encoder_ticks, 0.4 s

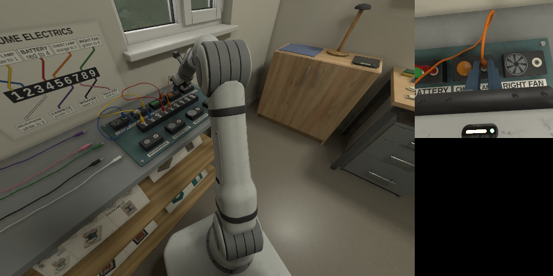R joints 11 26 85 35 40 -57, 748 -51 860, 59 26 -76, 41 -91 1, 11. Torso joints 212. Base. Camera -4 116 1245, 64 -29 -71, -42 -91 0
2174,2341,3014,2445,2506,1403,11,212,0,0,2048

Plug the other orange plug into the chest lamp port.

2170,2349,3010,2422,2509,1420,0,211,0,0,2048
